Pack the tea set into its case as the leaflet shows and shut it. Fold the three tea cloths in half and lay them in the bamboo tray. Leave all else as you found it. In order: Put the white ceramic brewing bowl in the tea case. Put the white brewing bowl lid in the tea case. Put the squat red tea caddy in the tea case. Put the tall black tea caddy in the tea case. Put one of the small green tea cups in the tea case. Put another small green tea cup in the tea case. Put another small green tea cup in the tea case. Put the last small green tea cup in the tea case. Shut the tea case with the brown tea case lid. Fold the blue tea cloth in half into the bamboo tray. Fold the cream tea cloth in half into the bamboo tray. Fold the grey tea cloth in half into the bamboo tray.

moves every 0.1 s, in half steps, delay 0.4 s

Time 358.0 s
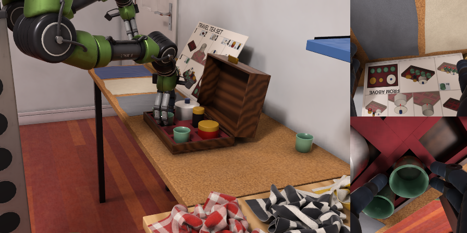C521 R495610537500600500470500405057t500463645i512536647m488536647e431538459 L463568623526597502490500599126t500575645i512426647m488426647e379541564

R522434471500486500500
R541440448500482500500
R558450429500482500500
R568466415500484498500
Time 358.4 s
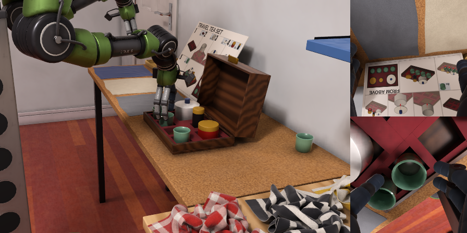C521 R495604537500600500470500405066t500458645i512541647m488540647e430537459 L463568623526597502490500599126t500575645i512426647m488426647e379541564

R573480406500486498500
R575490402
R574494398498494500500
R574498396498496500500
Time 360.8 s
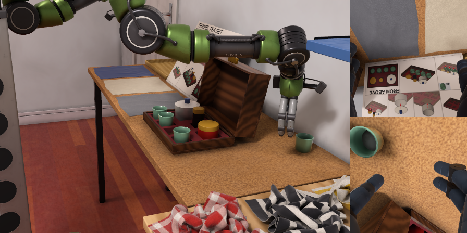C521 R579598496506600501462503407066t500458645i512541647m488541647e483534478 L463568623526597502490500599126t500575645i512426647m488426647e379541564

R530512524
R518508516
hold
hold
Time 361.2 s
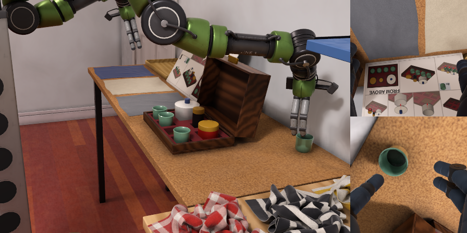C521 R590601504508600500457503410066t500458645i512541647m488541647e493529481 L463568623526597502490500599126t500575645i512426647m488426647e379541564

hold
hold
R498506502
R499516504498502500500
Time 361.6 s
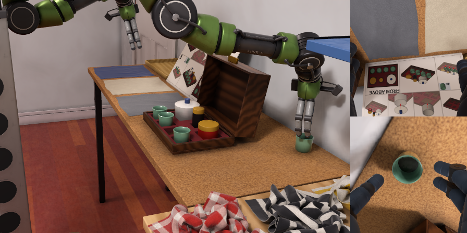C521 R594603507508600500455504411066t500458645i512541647m488541647e498527482 L463568623526597502490500599126t500575645i512426647m488426647e379541564

R499524506
R499528504
R498528502
R498528502
R498524500
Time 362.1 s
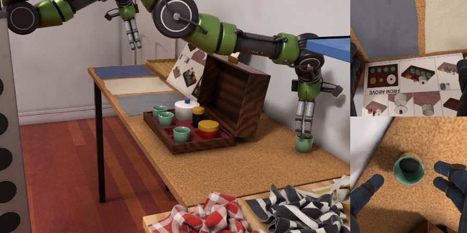C521 R594604507508600500454504411066t500458645i512541647m488541647e498526482 L463568623526597502490500599126t500575645i512426647m488426647e379541564

R498522500
hold
hold
R498500500
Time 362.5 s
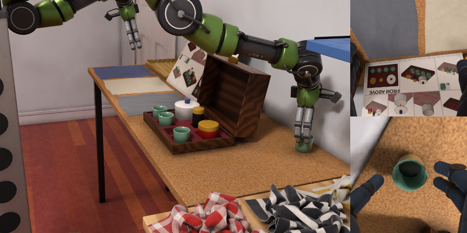C521 R594609508508600499454503411066t500458645i512541647m488541647e500525483 L463568623526597502490500599126t500575645i512426647m488426647e379541564

hold
hold
hold
hold
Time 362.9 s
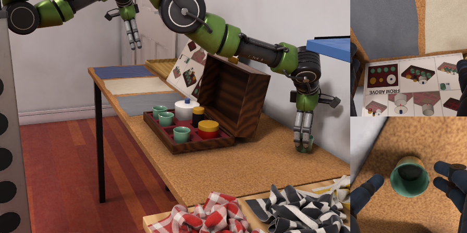C521 R594612508508600499454503411066t500458645i512541647m488541647e502524483 L463568623526597502490500599126t500575645i512426647m488426647e379541564

R496496501
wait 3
R498498500t500504500i500496500m500496500
Rt500505500i500495500m500495500
Rt500505500i500495500m500495500
Rt500505500i500495500m500495500
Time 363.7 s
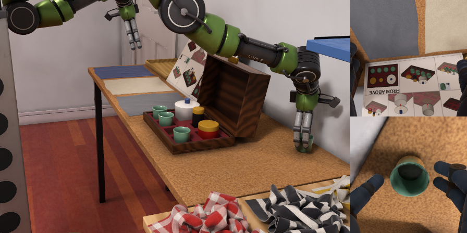C521 R594612508508600499454503411066t500458645i512541647m488541647e502524483 L463568623526597502490500599126t500575645i512426647m488426647e379541564

Rt500505500i500495500m500495500
Rt500505500i500495500m500495500
Rt500505500i500495500m500495500
Rt500505500i500495500m500495500
Rt500505500i500495500m500495500
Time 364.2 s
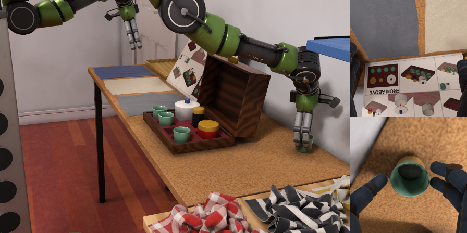C521 R594612508508600499454503411055t500463645i512536647m488536647e502524483 L463568623526597502490500599126t500575645i512426647m488426647e379541564

Rt500502500i500495500m500494500
Rt500502499i500498499m500498499
Rt500507499i500496499m500496499
Rt500512497i500493498m500493498
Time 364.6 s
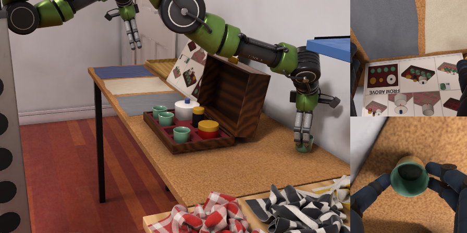C521 R594612508508600499454503411043t500470646i512529647m488529647e502524483 L463568623526597502490500599126t500575645i512426647m488426647e379541564

Rm500492498
Rt500511497i500491498m500490498
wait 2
R496488501
R494476499
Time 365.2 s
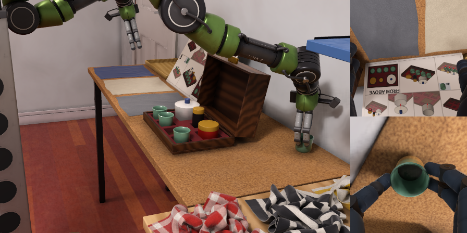C521 R594612508508600499454503411040t500471645i512528646m488529647e502524483 L463568623526597502490500599126t500575645i512426647m488426647e379541564

R489462496
R482454488
R471450478500496500500
R455450466500492500500
R438456452500488500500
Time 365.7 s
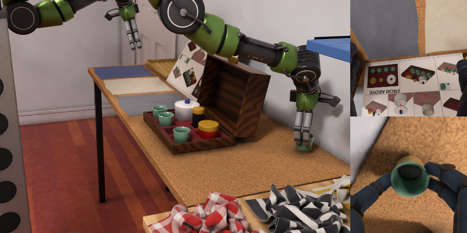C521 R594611508508600499454503411040t500472645i512528646m488528647e501524483 L463568623526597502490500599126t500575645i512426647m488426647e379541564

R423462445500486500500
R410468440498486500500
R404470439498486500500
R399472444498486502500
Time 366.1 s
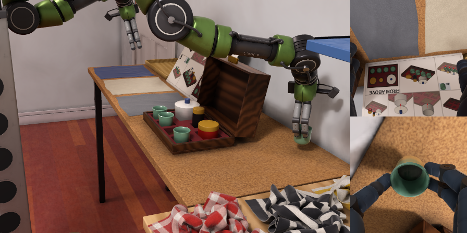C521 R591605506508600500455503411040t500472645i512528646m488528647e494529481 L463568623526597502490500599126t500575645i512426647m488426647e379541564

R394474453500488502500
R390474466500488502500
R386474478500488500500
R384474493500490500500
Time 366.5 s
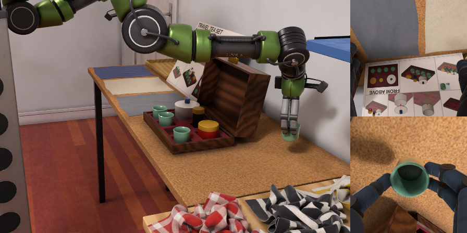C521 R580599497509600500461503408040t500472645i512528646m488528647e480535478 L463568623526597502490500599126t500575645i512426647m488426647e379541564

R383474505500490500500
R383476517500490502500
R385480527500490502500
R391486540
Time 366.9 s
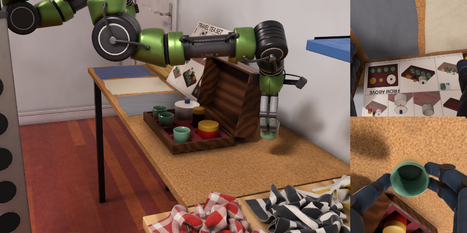C521 R563595490508600501468503405040t500472645i512528646m488528647e464539476 L463568623526597502490500599126t500575645i512426647m488426647e379541564

R397492553
R407496566500502500500
R414498577500506500500
R417500585500508500500
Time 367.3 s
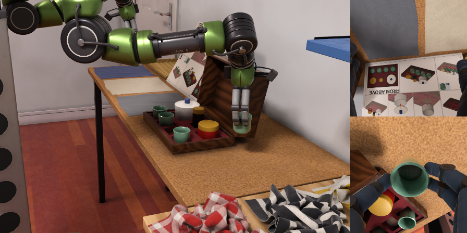C521 R543591491508600501474503404040t500472645i512528646m488528647e447541477 L463568623526597502490500599126t500575645i512426647m488426647e379541564

R420500588500510500500
R419502585502518500500
R418506579502526500500
R419514568502534500500
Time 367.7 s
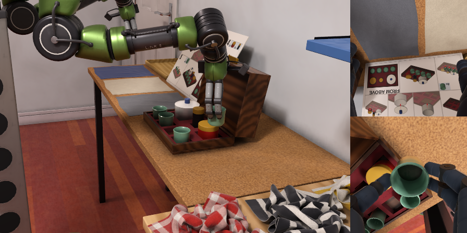C521 R527590501508600501474503403040t500472645i512528646m488528647e432540476 L463568623526597502490500599126t500575645i512426647m488426647e379541564

R425522557502538500500
R435532542502540500500
R447538528502540500500
R462544516502534500500
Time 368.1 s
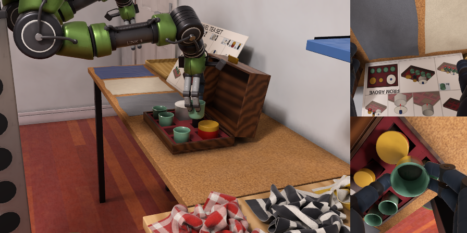C521 R515590514508600499466502406040t500472645i512528646m488528647e423537468 L463568623526597502490500599126t500575645i512426647m488426647e379541564

R475544508502524500500
R484540502
R490532501
R494520501
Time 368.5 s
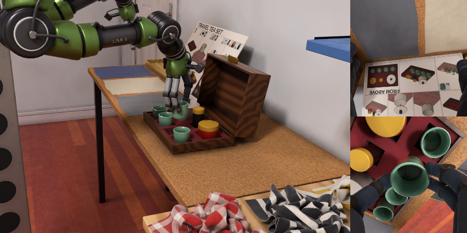C521 R504595522508600498447502416040t500472645i512528646m488528647e421535457 L463568623526597502490500599126t500575645i512426647m488426647e379541564

hold
hold
R500500498
hold
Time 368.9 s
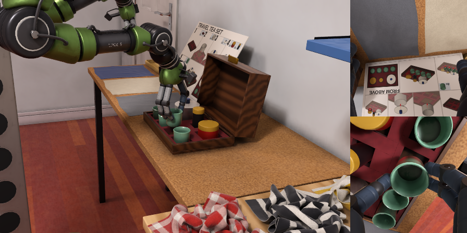C521 R501602523507600497438503422040t500472645i512528646m488528647e422534454 L463568623526597502490500599126t500575645i512426647m488426647e379541564

hold
R500504498
R499510496
R499516496
R499520496
R500520498
